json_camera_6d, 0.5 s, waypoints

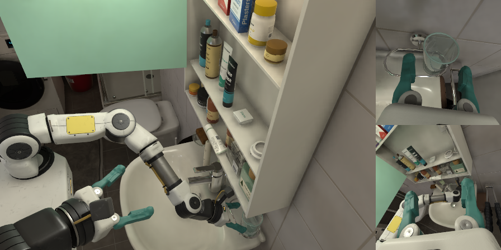R -95 114 520, 66 -27 70, 60 75 -28, 72. L 165 299 993, 85 31 43, 11 69 -71, 72. Camera 1913, 1 -71 -70
{"right": {"position": [-0.095, 0.114, 0.520], "rotation": [0.443, -0.607, -0.660, 0.603, 0.746, -0.282], "gripper": 0.072}, "left": {"position": [0.165, 0.299, 0.993], "rotation": [0.518, -0.653, -0.553, 0.113, 0.693, -0.712], "gripper": 0.072}}

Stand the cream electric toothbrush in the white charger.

{"right": {"position": [-0.096, 0.114, 0.521], "rotation": [0.442, -0.608, -0.660, 0.603, 0.746, -0.284], "gripper": 0.072}, "left": {"position": [0.014, 0.195, 1.036], "rotation": [0.590, -0.672, -0.447, 0.233, 0.671, -0.704], "gripper": 0.072}}
